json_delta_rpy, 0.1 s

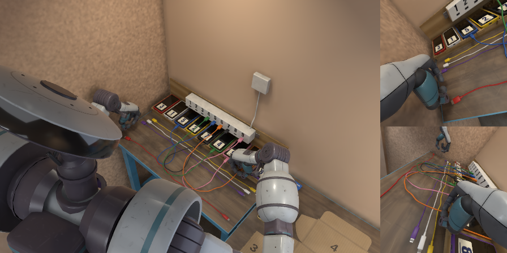R 616 -206 33, -4 8 -100, 41 91 5, 0, tips 26 48 134, 27 66 136, 9 54 89. L 655 363 57, -9 6 -99, -98 14 10, 4, tips 24 -41 133, 27 -76 135, 9 -54 93. Base. Camera -198 -361 1177, 62 29 -72, 41 -91 -1

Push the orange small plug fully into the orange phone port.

{"right": {"position": {"x": 0.9, "y": 0.4, "z": 1.0}, "thumb": {"thumb_x": 1.0, "thumb_y": 1.0, "thumb_z": -1.0}, "index": {"index_x": 1.0, "index_y": -1.0, "index_z": -1.0}, "middle": {"middle_x": 0.0, "middle_y": 0.0, "middle_z": -1.2}}}
